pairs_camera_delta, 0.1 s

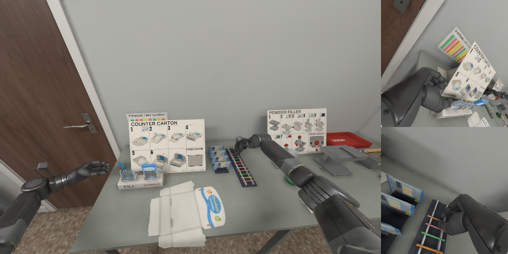R 298 163 828, -21 81 55, 0 -56 83, 2, tips 15 35 125, 16 59 126, 7 44 74, -10 40 66, -21 39 59. L -414 205 617, 98 10 19, 13 41 -90, 30, tips 15 -24 125, 21 -69 126, 4 -69 125, -12 -70 122, -27 -72 109. Base. Camera 1439, 0 -84 -54

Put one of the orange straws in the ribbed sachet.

R: position x=+0 y=+9 z=+5 rotation rx=-0.4 ry=+0.0 rz=+0.0 grip=+1 thumb thumb_x=+0 thumb_y=+0 thumb_z=+0 index index_x=+0 index_y=+0 index_z=+0 middle middle_x=+0 middle_y=+0 middle_z=+0 ring ring_x=+0 ring_y=+0 ring_z=+0 little little_x=-1 little_y=+0 little_z=-1 | L: position x=+0 y=+0 z=+0 grip=-1 thumb thumb_x=+0 thumb_y=+0 thumb_z=+0 index index_x=+0 index_y=+1 index_z=+0 middle middle_x=+0 middle_y=+0 middle_z=+0 ring ring_x=+0 ring_y=+0 ring_z=+0 little little_x=+0 little_y=+1 little_z=+0 | base forward=+0 left=+0 turn_left=+0.0
